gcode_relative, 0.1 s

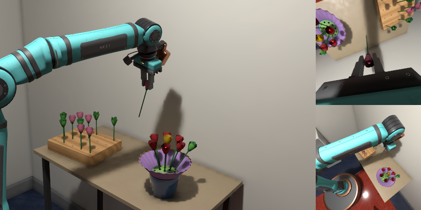R 641 -259 386, 30 8 -95, 34 92 18, 25. Base. Camera -539 -761 735, 88 34 -32, 38 -93 6

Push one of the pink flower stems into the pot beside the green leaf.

G91 G1 X-5.9 Y-23.1 Z2.1 A1.2 B0.1 C0.0 S22.9
